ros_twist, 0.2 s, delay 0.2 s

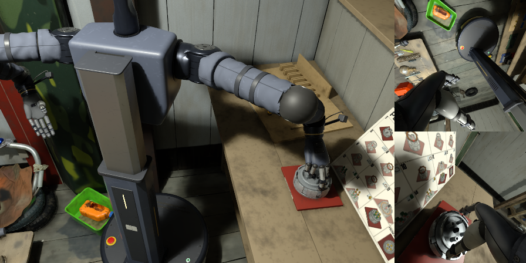R 39 -631 876, 1 0 -100, -93 -36 -1, 96, tips 15 -8 124, 24 103 125, 7 104 126, -10 42 61, -22 40 56. L 12 376 912, -63 -77 -9, -1 -11 99, 96, tips 15 12 123, 21 -106 124, 4 -106 125, -13 -107 122, -28 -104 102. Base. Camera -802 -437 1798, 70 19 -69, 25 -97 -1

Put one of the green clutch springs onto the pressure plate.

right_twist: {linear: {x: -0.002, y: -0.001, z: 0.083}, angular: {x: 0.00, y: 0.00, z: 0.00}}
right_gripper: {position: 0.096}
right_thumb: {thumb_x: 0.000, thumb_y: 0.000, thumb_z: 0.000}
right_index: {index_x: 0.000, index_y: 0.000, index_z: 0.000}
right_middle: {middle_x: 0.002, middle_y: -0.006, middle_z: -0.002}
right_ring: {ring_x: 0.000, ring_y: -0.002, ring_z: 0.006}
right_little: {little_x: 0.000, little_y: 0.000, little_z: 0.000}
left_twist: {linear: {x: 0.000, y: 0.000, z: 0.000}, angular: {x: 0.00, y: 0.00, z: 0.00}}
left_gripper: {position: 0.096}
left_thumb: {thumb_x: 0.000, thumb_y: 0.000, thumb_z: 0.000}
left_index: {index_x: 0.000, index_y: 0.000, index_z: 0.000}
left_middle: {middle_x: 0.000, middle_y: 0.000, middle_z: 0.000}
left_ring: {ring_x: 0.000, ring_y: 0.000, ring_z: 0.000}
left_little: {little_x: 0.000, little_y: 0.000, little_z: 0.000}
cmd_vel: {linear: {x: 0.000, y: 0.000}, angular: {z: 0.00}}
